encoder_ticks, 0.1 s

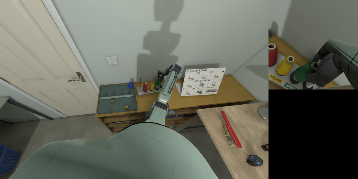R joints 4 41 70 23 -81 -37, 792 48 176, -1 0 -100, 81 58 -1, 19, tips 20 29 148, 20 81 150, 8 54 76, -14 51 67. Torso joints 744. Base. Head 24 54. Camera 97 30 865, 54 24 -81, 41 -91 0
2089,2510,2839,2306,1126,1629,19,20,29,148,20,81,150,8,54,76,-14,51,67,744,0,0,2048,2322,2659

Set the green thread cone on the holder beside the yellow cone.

2089,2499,2810,2309,1165,1613,4,22,45,145,22,67,146,8,53,76,-14,51,67,744,0,0,2048,2322,2659
